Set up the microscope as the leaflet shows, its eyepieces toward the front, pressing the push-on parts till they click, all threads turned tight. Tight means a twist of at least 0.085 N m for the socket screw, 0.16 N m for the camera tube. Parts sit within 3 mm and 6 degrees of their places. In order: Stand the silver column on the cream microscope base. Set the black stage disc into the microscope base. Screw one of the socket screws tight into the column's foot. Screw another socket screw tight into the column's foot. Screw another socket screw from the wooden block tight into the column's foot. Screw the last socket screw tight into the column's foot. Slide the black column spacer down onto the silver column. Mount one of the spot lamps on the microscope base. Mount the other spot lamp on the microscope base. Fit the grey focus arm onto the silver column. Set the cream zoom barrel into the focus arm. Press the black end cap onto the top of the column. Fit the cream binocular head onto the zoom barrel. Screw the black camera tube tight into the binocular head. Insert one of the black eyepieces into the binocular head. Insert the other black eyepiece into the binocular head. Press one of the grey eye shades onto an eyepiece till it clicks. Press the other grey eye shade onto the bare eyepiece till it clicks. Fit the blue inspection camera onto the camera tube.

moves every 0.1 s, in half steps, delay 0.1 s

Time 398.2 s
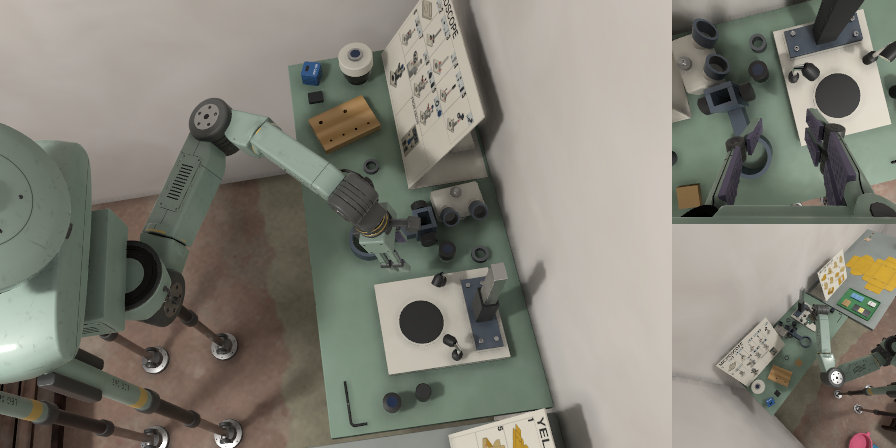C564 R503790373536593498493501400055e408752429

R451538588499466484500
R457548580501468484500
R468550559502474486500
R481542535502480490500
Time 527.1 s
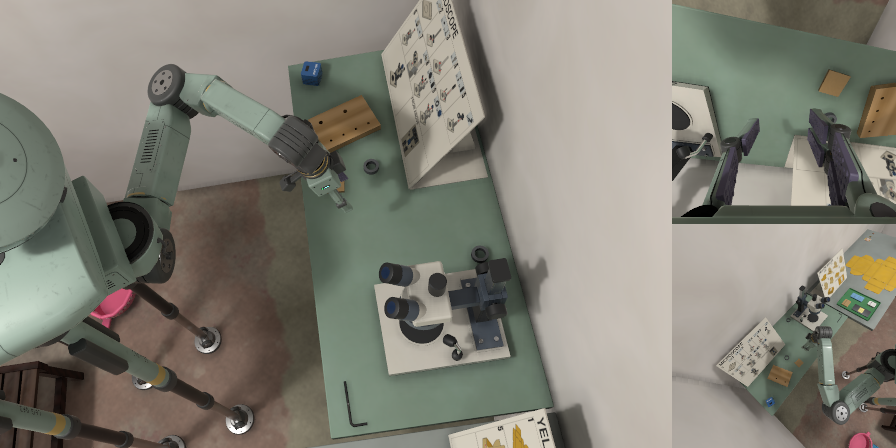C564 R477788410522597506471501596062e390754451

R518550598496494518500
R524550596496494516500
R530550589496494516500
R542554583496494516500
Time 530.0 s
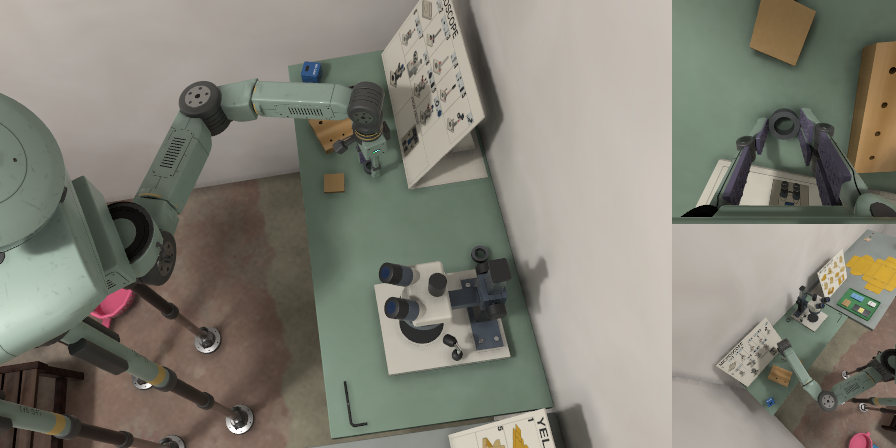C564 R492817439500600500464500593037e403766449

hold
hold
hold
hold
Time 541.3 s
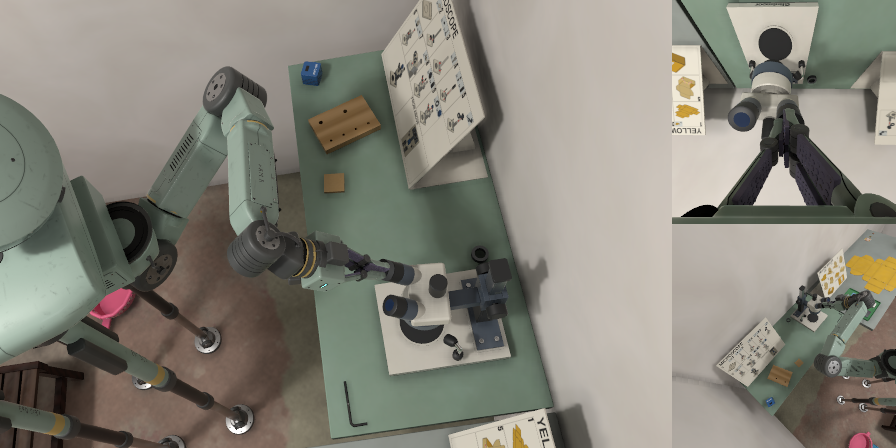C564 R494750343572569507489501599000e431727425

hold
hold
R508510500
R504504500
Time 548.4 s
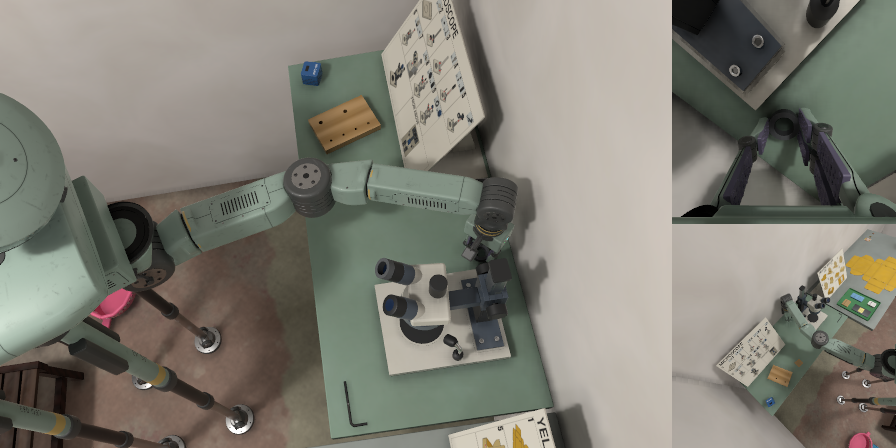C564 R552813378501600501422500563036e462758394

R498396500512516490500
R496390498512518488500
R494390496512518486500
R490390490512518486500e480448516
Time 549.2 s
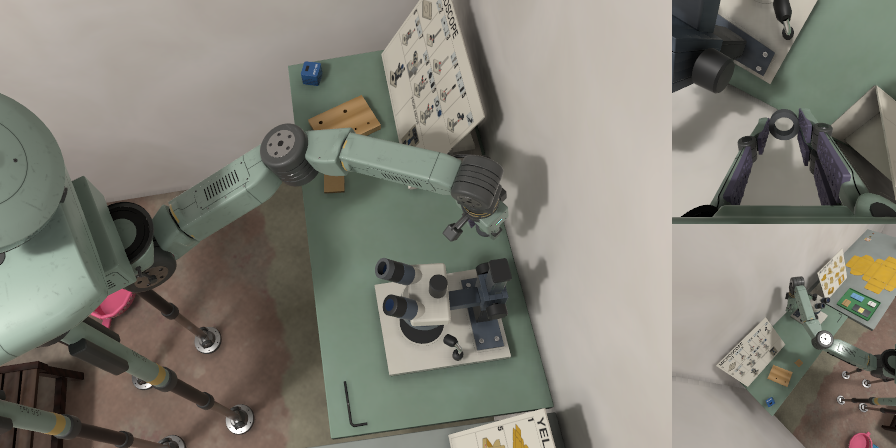C564 R547770374522597514441502581036e454736403

R445420455510518486500
R437426449508518484500
R431434445506518484500
R429440441506520484500
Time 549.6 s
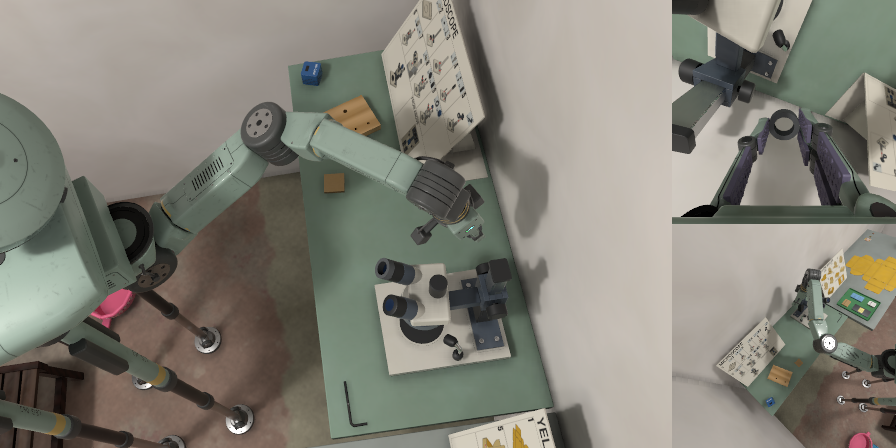C564 R533752363537591516454503589036e447728409

R425444437506520484500e474472516
R425450437506518486500e478478512
R423454435506518484500
R423460435504518484500
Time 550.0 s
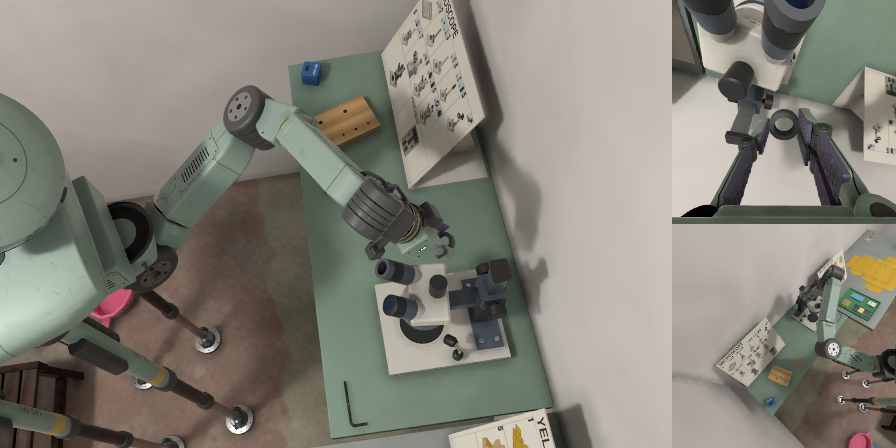C564 R519742352549586515465503594036e441722412

R421466433504520484500
R419474433504520484500
R421492433502518482500
R427514437500518482500e496502504
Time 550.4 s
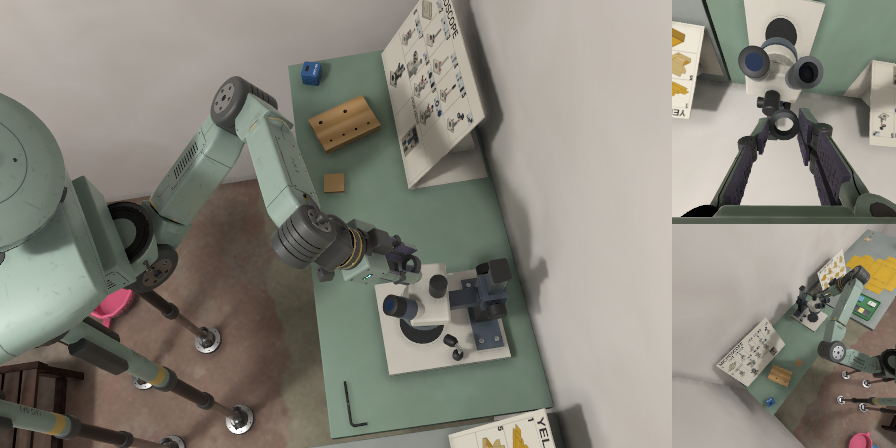C564 R503736338561578510479504598036e437717413

R449546455500518484500e504522514
R475568472500516486500e506534522
R498562488500512492500
R508542496500506496500
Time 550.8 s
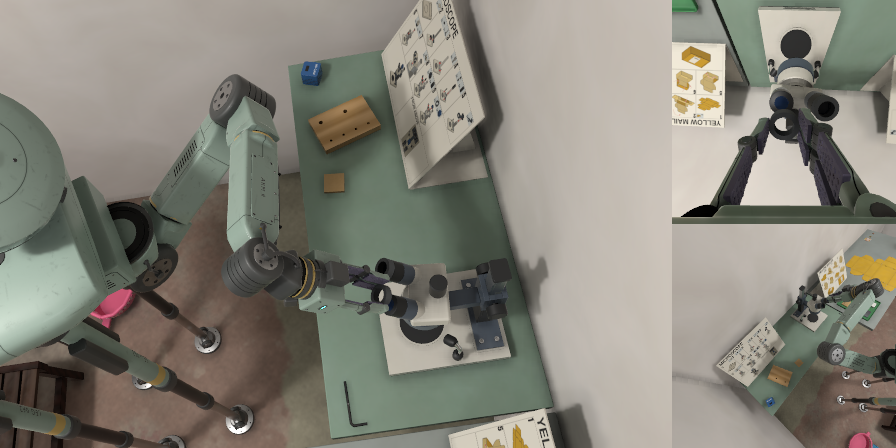C564 R494746330571571503491505599036e437722416

R508520498
hold
hold
hold
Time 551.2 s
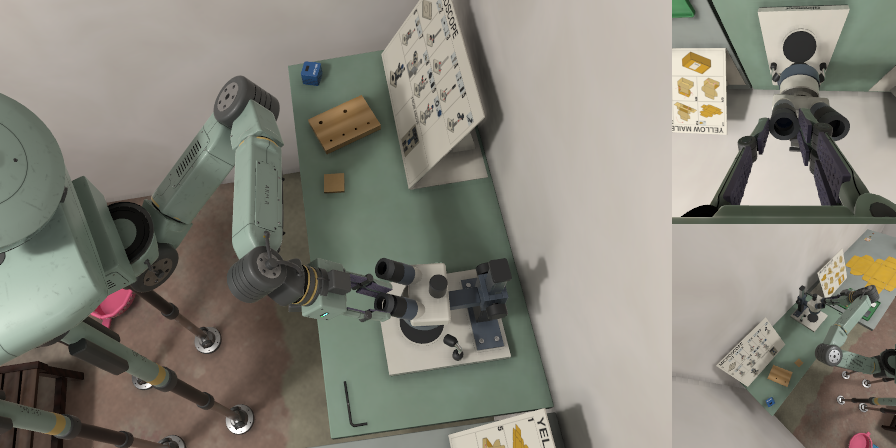C564 R495749329571570502492505600036e438723416

R504502502
R506504502
R506506502
R506506500500502500500
hold
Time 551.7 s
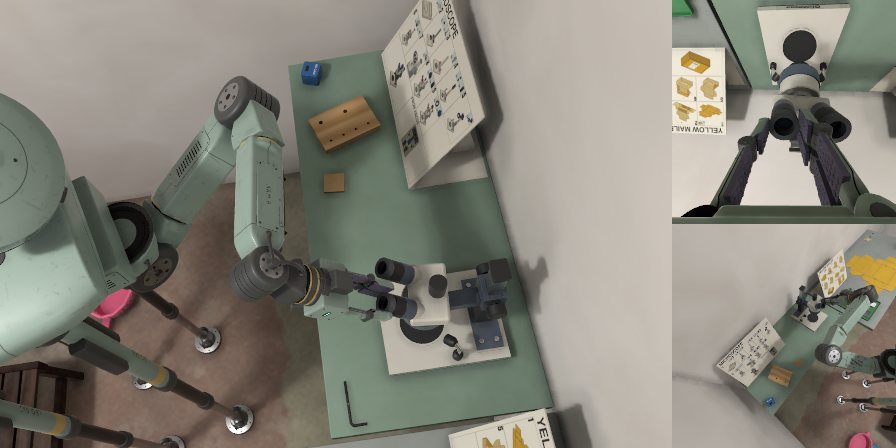C564 R496750329572570502493505600036e438724417

hold
hold
hold
hold
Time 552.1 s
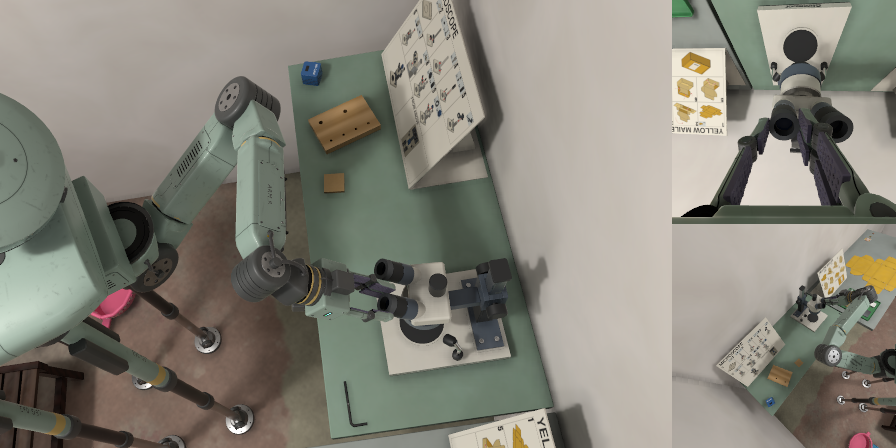C564 R496750330571570501493505600036e438724417

hold
hold
R502502500
hold
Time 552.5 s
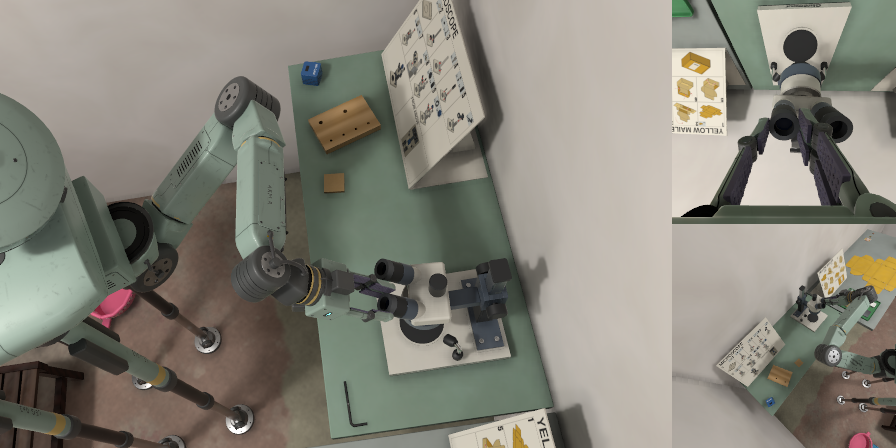C564 R496750329572570501493505600036e438724417

hold
R504504502
R506508502
R510510502
R512512502
hold
R510512504498500500500
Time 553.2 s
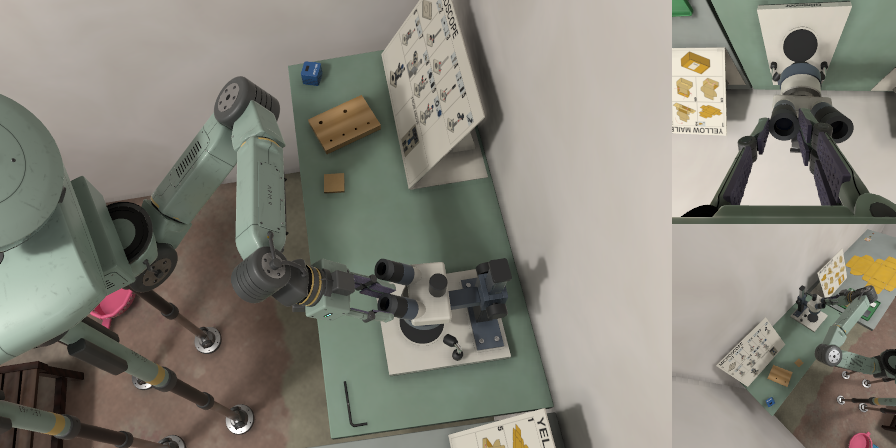C564 R496751329572570502493505600036e438724416

hold
hold
R512514504
hold
R514516504e510518502
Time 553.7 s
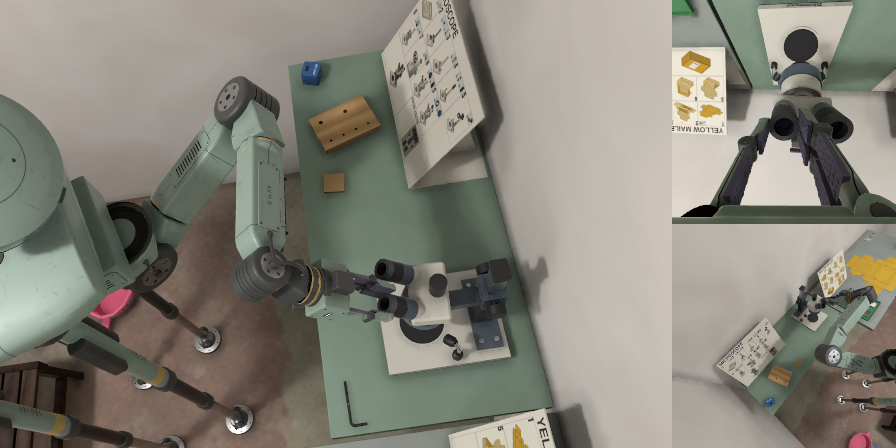C564 R496751329572569501493506600036e438724417

R516516504e516528502
Re512522502
hold
hold
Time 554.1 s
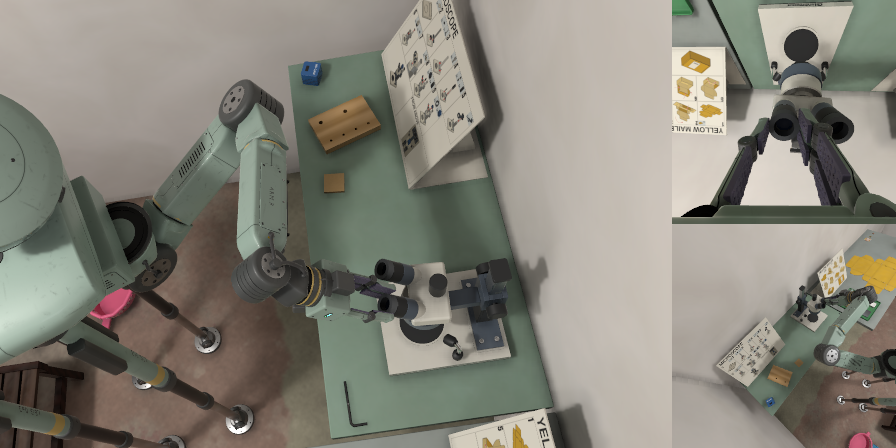C564 R496751329572569501493506600036e440727416

R516518506
hold
R518520506
hold
R520522506
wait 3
R522522506
R522524506
hold
R524526508
hold
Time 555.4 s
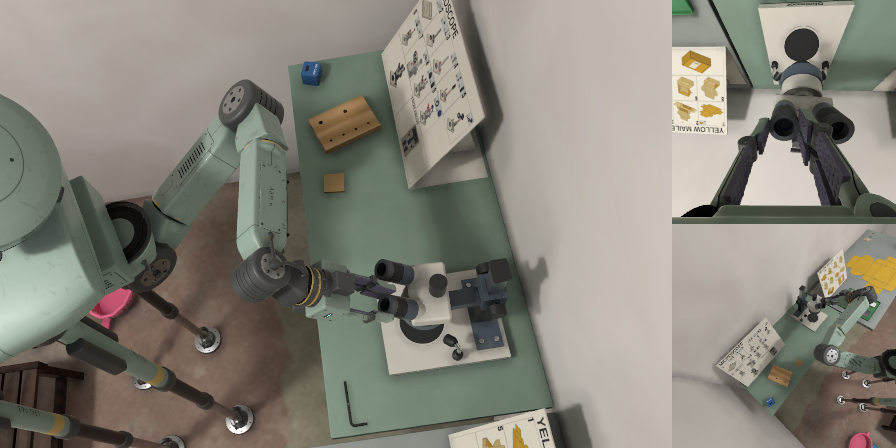C564 R496751329572569500494506600036e440727416

hold
R520522508
R516518506
R512512506
R506508504
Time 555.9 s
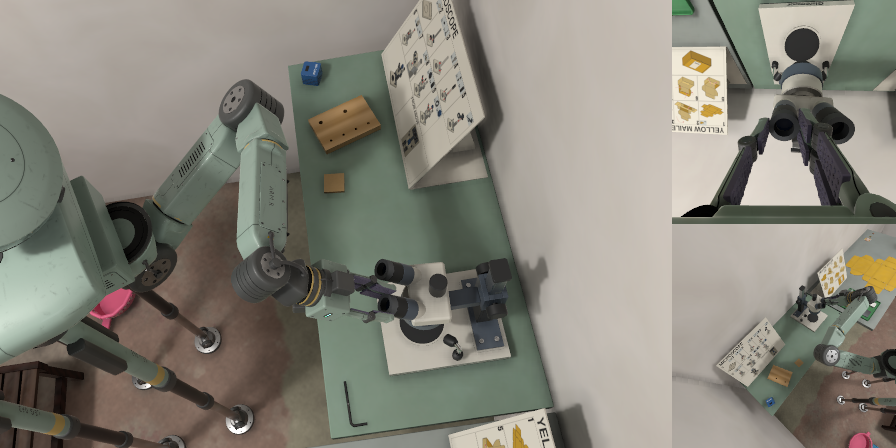C564 R496751329572569500494506600036e440727417

R504504504
R500500504
hold
hold
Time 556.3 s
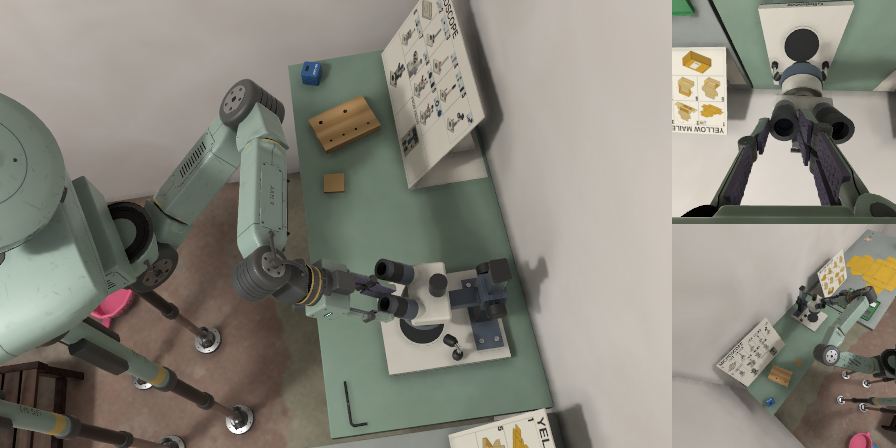C564 R496751329572569500494506600036e440727417

R498500502
R498498502
R496496502
R494494502
hold
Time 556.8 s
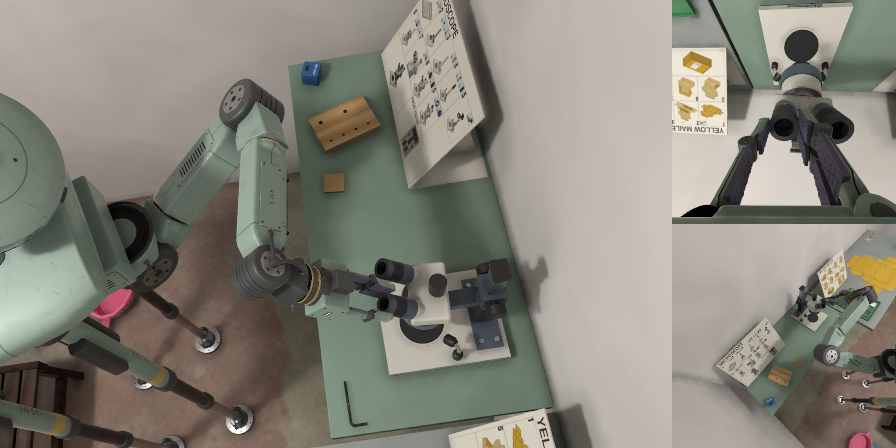C564 R495750329572570500494506600036e439726417

hold
hold
R502502502
R504504502
R506504502
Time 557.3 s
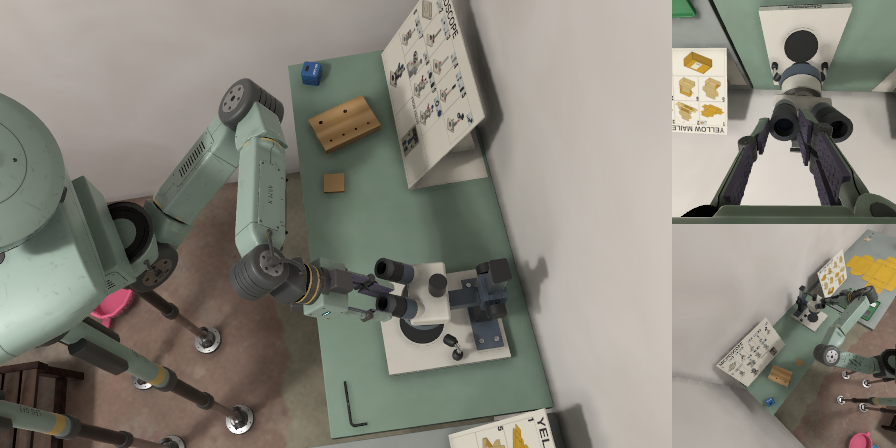C564 R496750330572570500494506600036e439726417

R506504502
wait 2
R502502502
R500500500500498500500
R504498494500488500500
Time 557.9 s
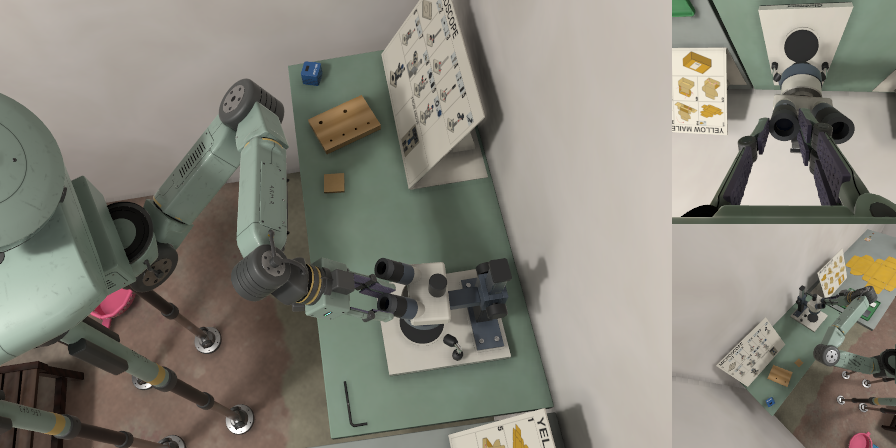C564 R496751329571570501493507600036e440727417

R508498488500480500500
R508500490500484500500
hold
hold
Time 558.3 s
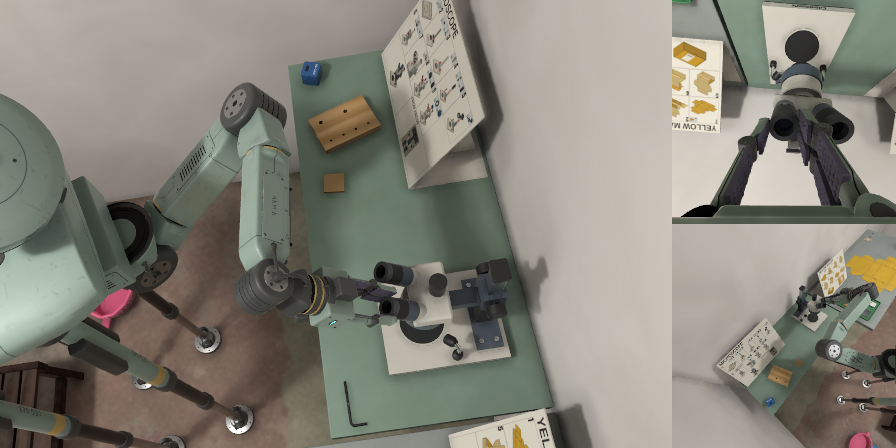C564 R497750328571570506484507599036e442723412

R502502502502498500514
hold
hold
hold
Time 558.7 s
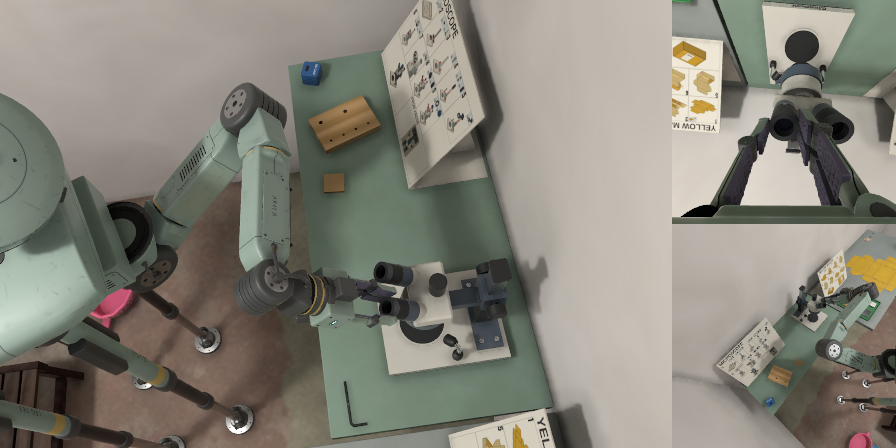C564 R497750328571570507484507598036e442723412

hold
hold
hold
hold
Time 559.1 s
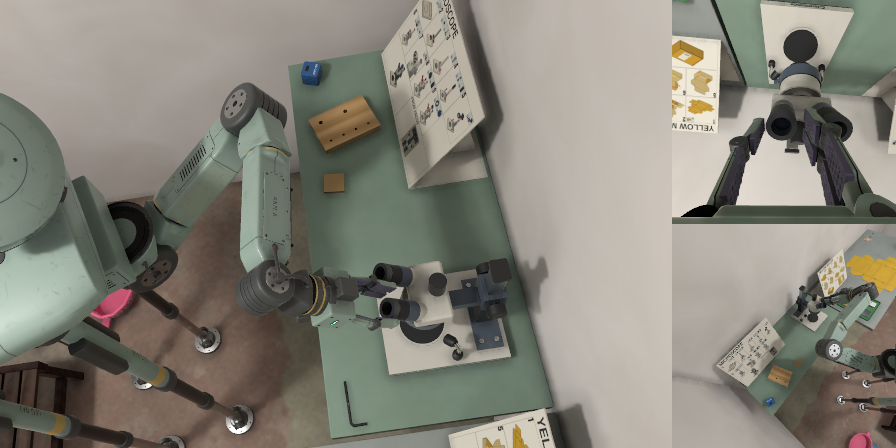C564 R497751328571570508483506598050e442723412

hold
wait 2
R490490500
R480478504500498500520e496496500
R472468523498490504500
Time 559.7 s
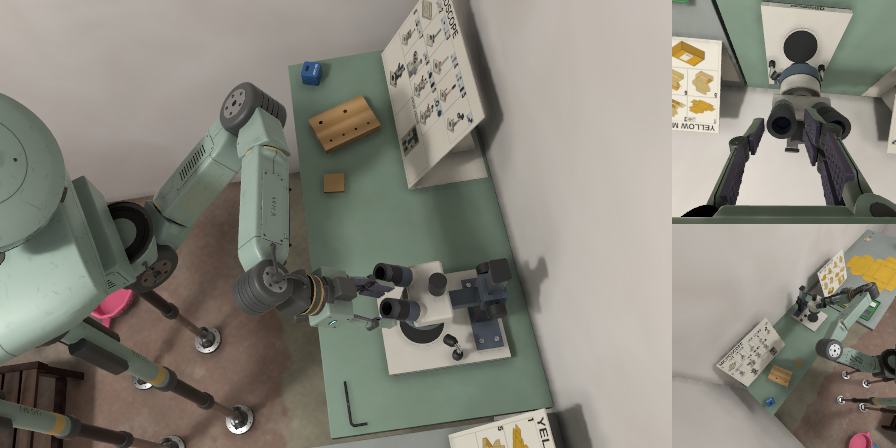C564 R495749328571570508483506598050e441722412

R471466545498480508500
R475474566498472510500
R478484582496468512500
R478494592496464514500
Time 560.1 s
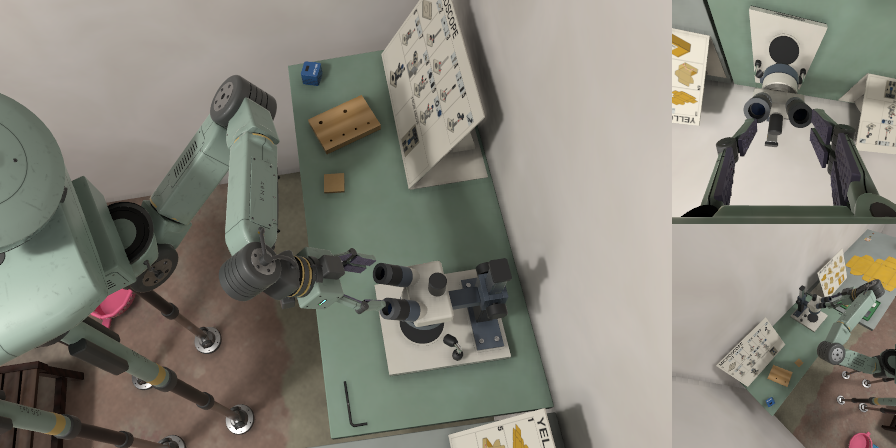C564 R489743343562576520463507593070e435719416

R478500594496464514500e469506537
R478506594494464514500
R478508596494464512500
R478510596494462512500e439488539
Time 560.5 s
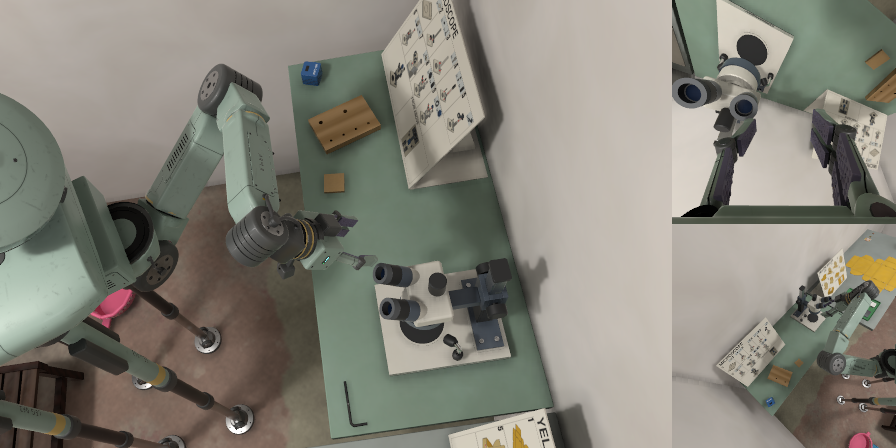C564 R485744360550581529443506582070e428721424

R478510594492462512500e433484537
R478512594490464512500
R478514592490466510500
R478516594490464510500e433494531
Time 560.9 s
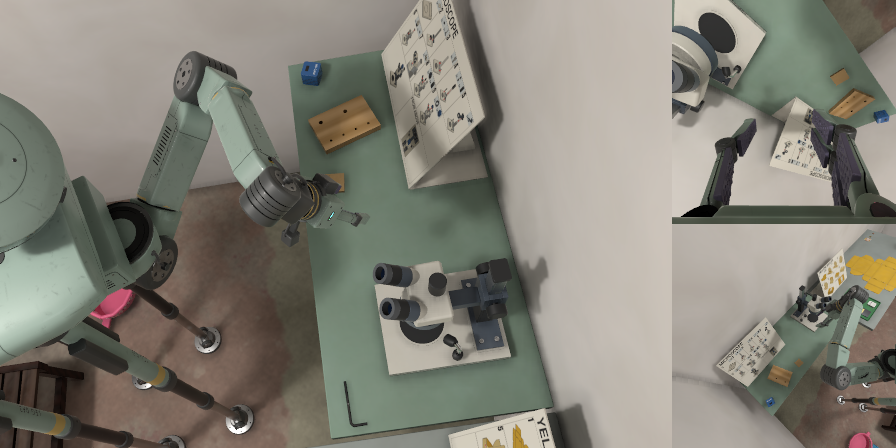C564 R481746380535587535424505564070e416721432

R478514592490464508500e430490525
R478514592490464508500
R478518590488464508500
R480520592488464506500
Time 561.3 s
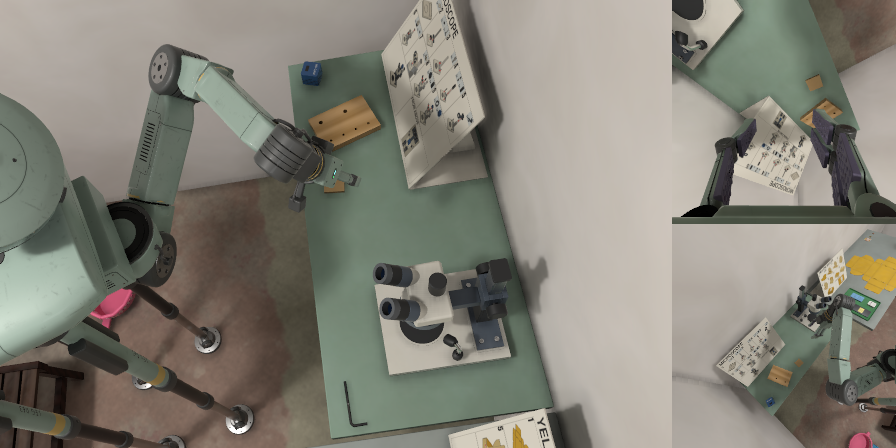C564 R476750399521591535409505542070e403722438

R478518588490466506500e438496515
R478518588488466506500e436490509
R478518588488464504500
R480522588488464502500
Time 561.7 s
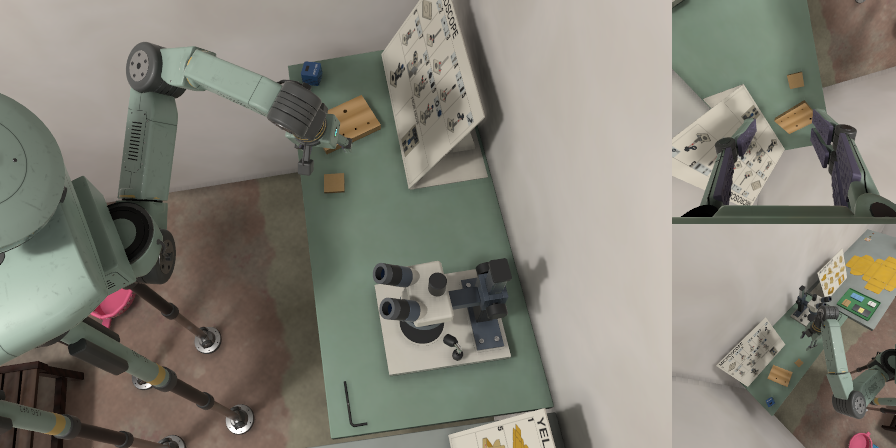C564 R471753417509595530402504517070e391723442

R480524590488464502500
R478524590486464500500
R480524588486466500500
R480524588488466500500e460500503
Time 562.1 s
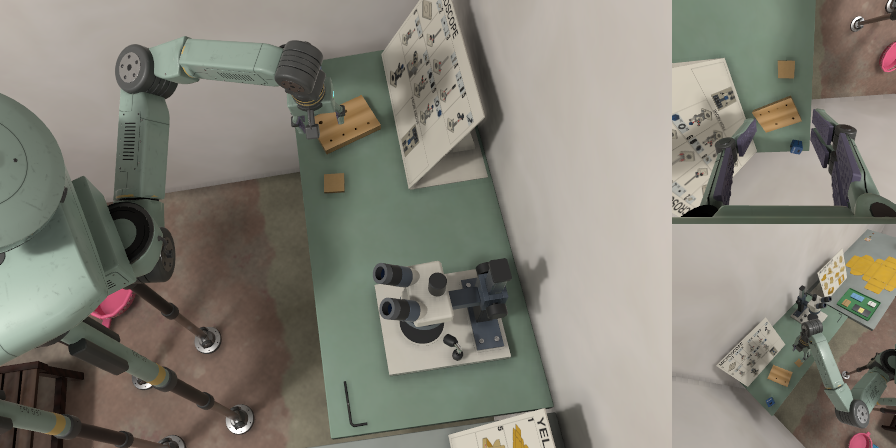C564 R467758436501598521400503492070e384728445

R480526588488464498500e462494499
R478526588488464498500
R480528586488466496500
R482530588488466496500
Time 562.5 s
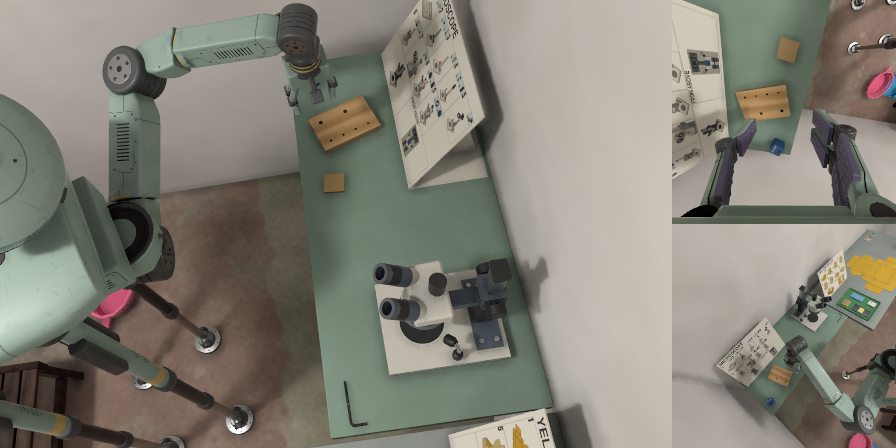C564 R463764454498599512406502467070e377730446

R482530586488464494500
R482532586488464494500
R482534586490464494500
R480536586490464492500
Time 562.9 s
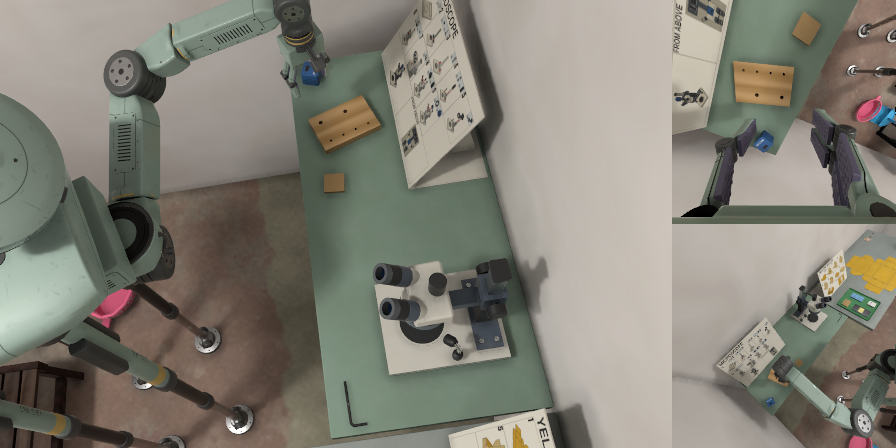C564 R458772475500600501419501441070e376736448

R482538584490464490500
R482540582490466490500
R483542580492466492500
R483548580492464490500
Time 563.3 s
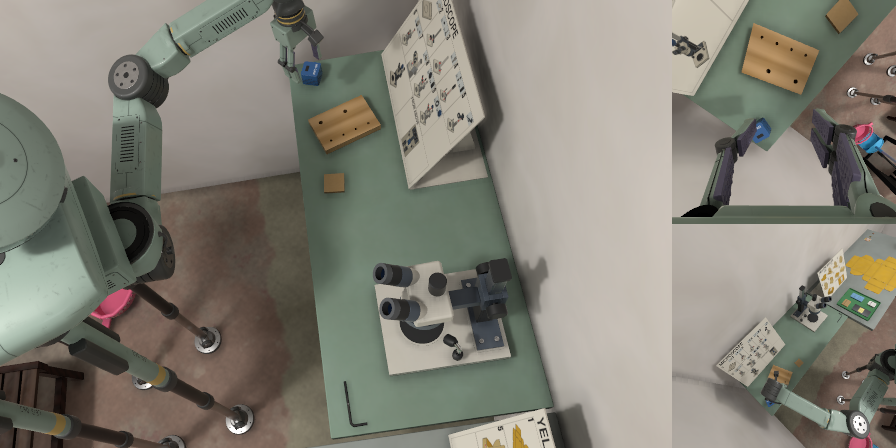C564 R455779490507600495435501424070e375742450

R485552576494464490500
R483556574494464488500
R485562570494466488500
R489570558496466488500
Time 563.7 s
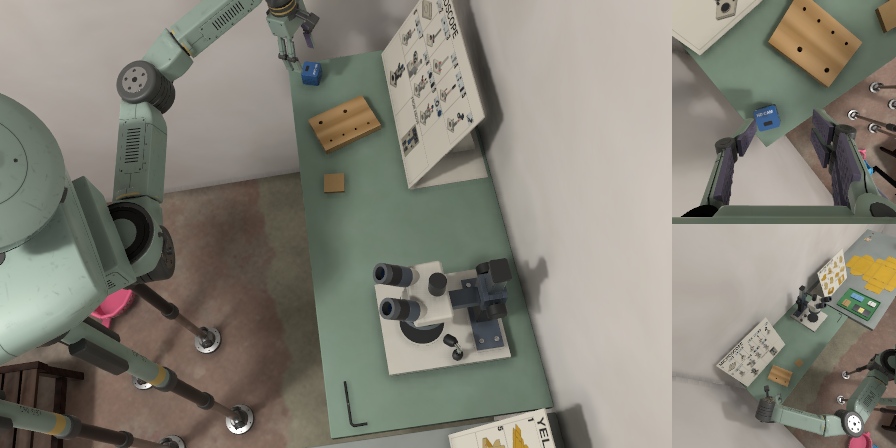C564 R451790505516598492456500410070e376750451

R493574546496466488500
R495564532498472490500
R496548522498480492500
R500526510500488494500
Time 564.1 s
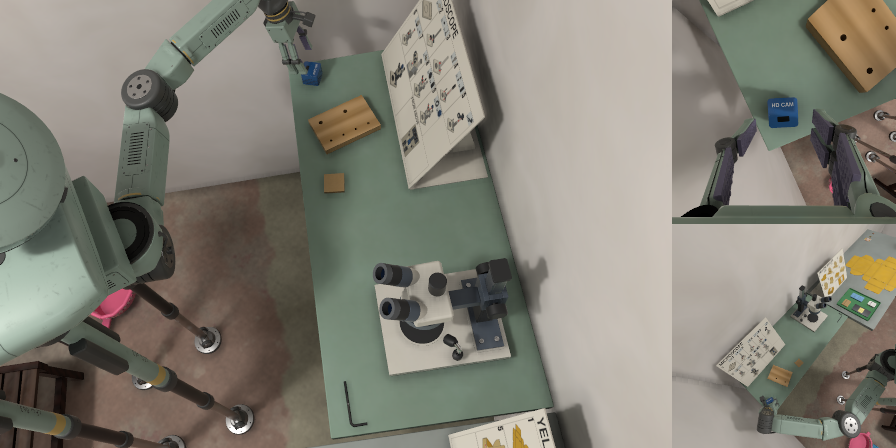C564 R450804513524597493475499403070e374758452

hold
hold
hold
R502514496
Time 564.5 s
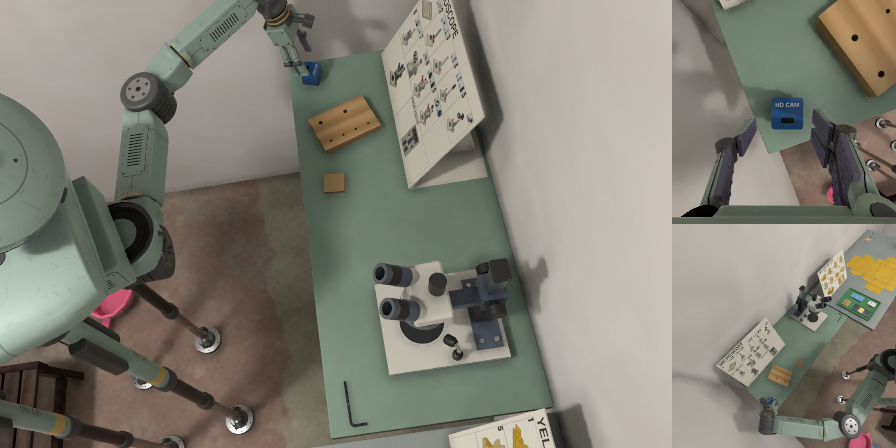C564 R450805513526596494477500403070e373759452

R506528492
R510540490500498502500
R512542492
R510536494500500500500
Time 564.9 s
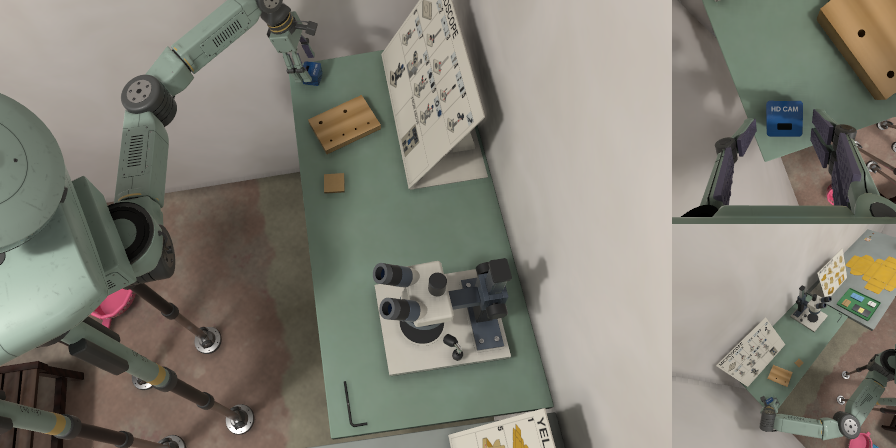C564 R452813511525597494477500403070e372762452

R506524498
hold
hold
R500500500500500500464
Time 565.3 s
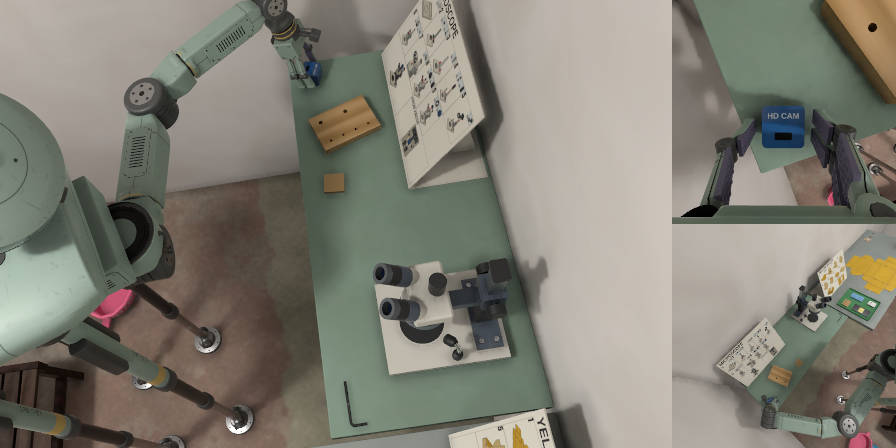C564 R453815511525597494477500403070e372764452

hold
hold
hold
hold
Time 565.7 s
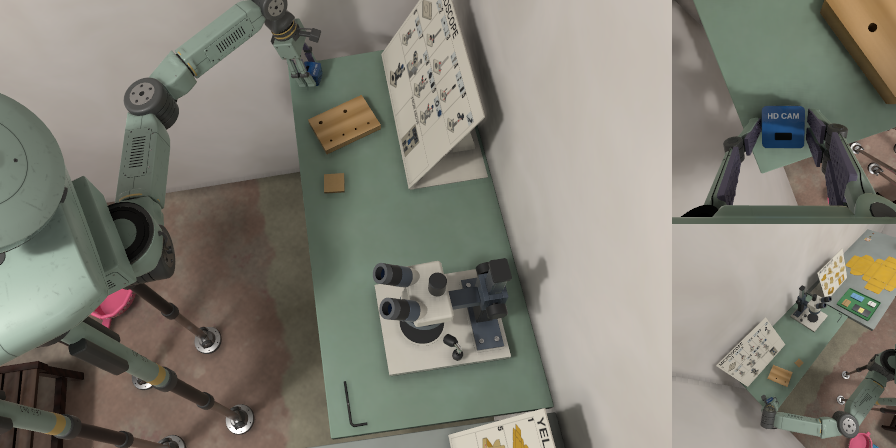C564 R453815511525597494477500403046e372764452

hold
hold
hold
hold
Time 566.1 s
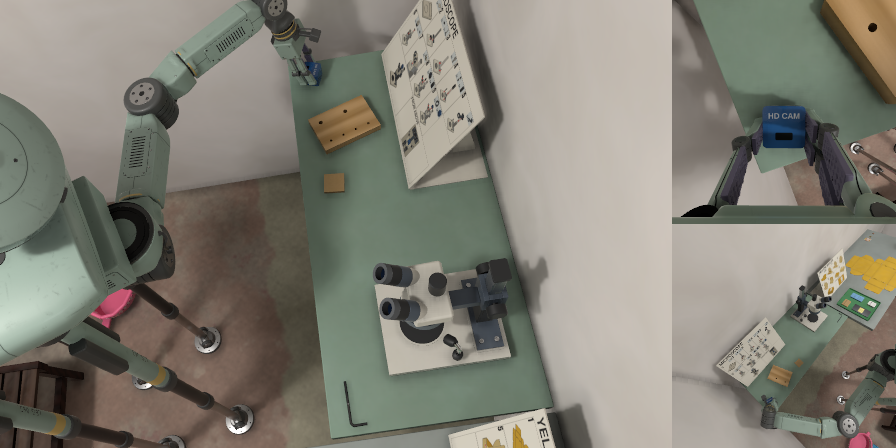C564 R453815511525597494477500403045e372764452

hold
hold
hold
R500486500
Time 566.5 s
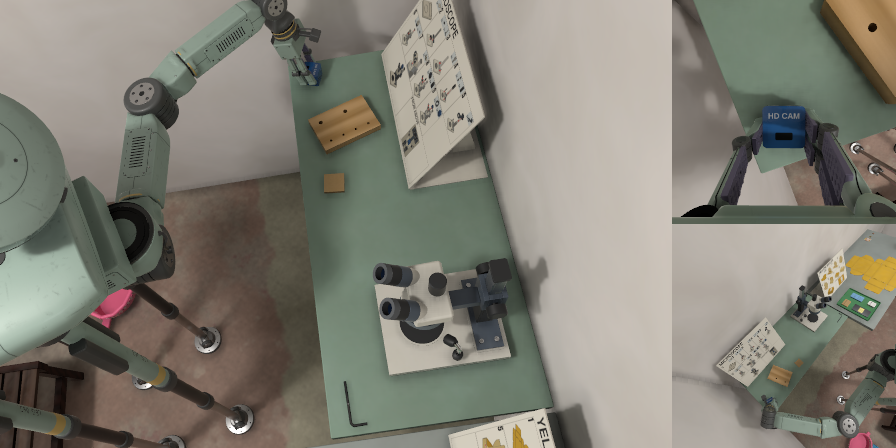C564 R453815511525597494477500403045e372764452

R502470498
R504438490500498500500
R508414482500496500500
R511400468500494500500
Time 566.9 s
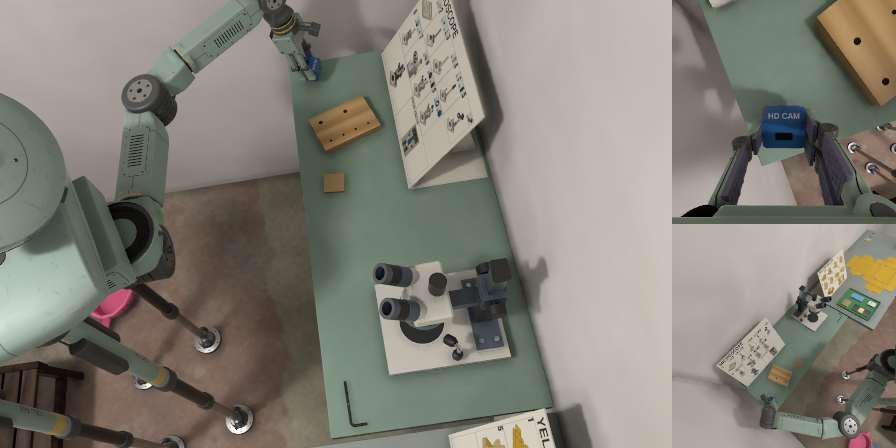C564 R454801508525597495479500402045e372758452

R517400454
R523408440500496500500
R529414431500494500500
R531424423498494500500
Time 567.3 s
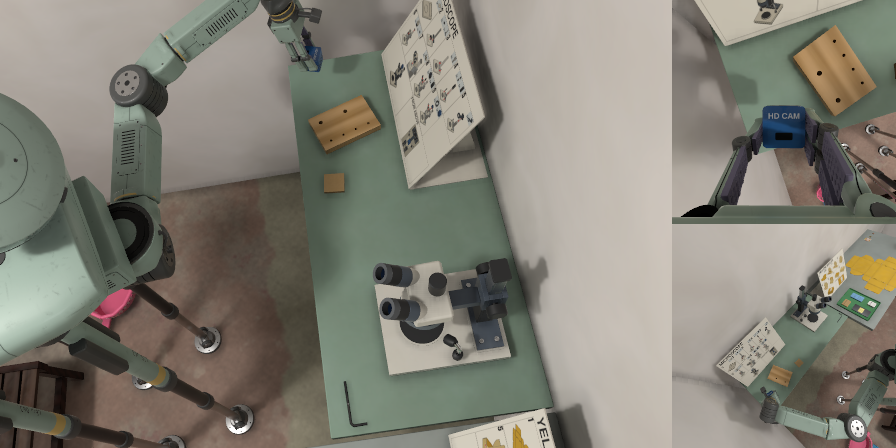C564 R459783496525597496483501401045e370748451

R532428417498494500500
R532436413
R534440409498496498500
R536446409498494498500
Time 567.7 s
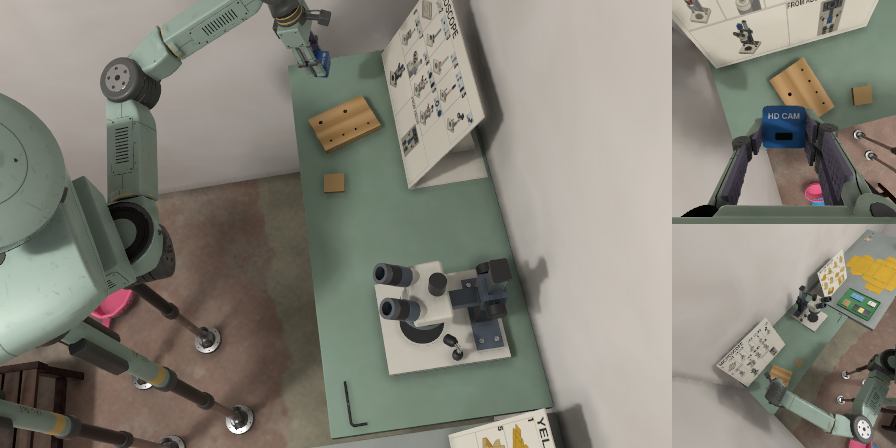C564 R465771480526597497486500401045e370741449

R536448405500494500500
R538450403500496500500
R538452403498496500500
R538456403498494500500
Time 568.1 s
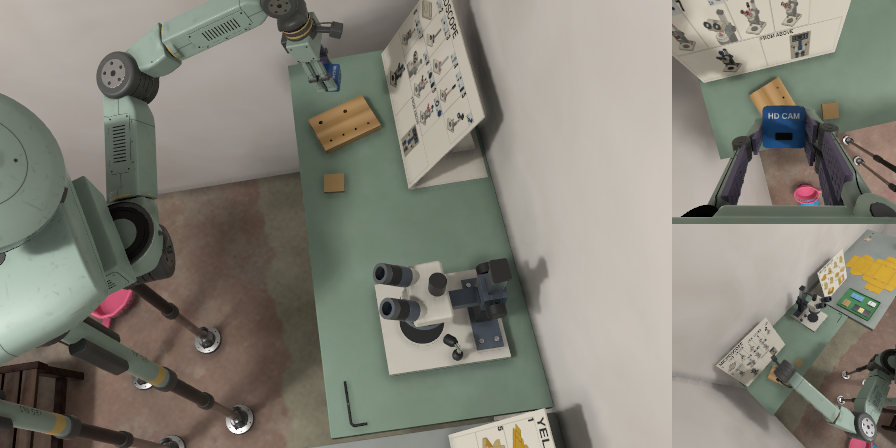C564 R472761461526597498490500401045e373733447

R538458401
R538460401500496498500
R540462399500494498500e544482493
R540464399498494500500e554494495
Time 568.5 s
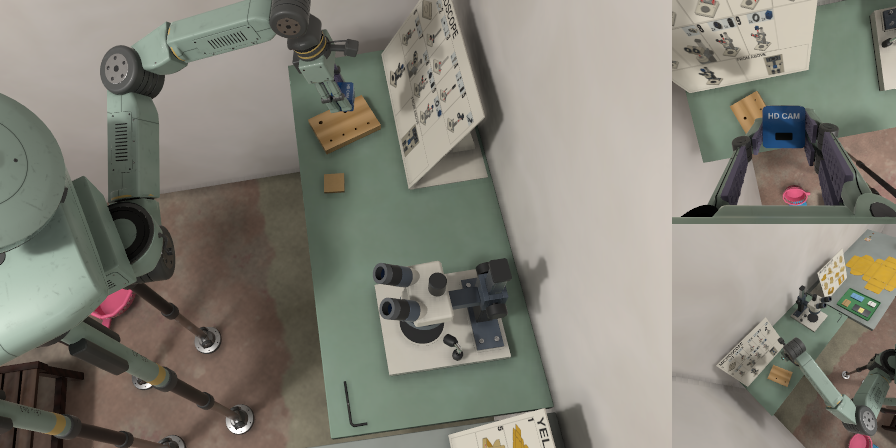C564 R480753440527596499494501400045e380727444

R540466399498494500500e558484489
R538470399e554474481
R538468397500496500500e566488485
R538472399500494500500e570490481
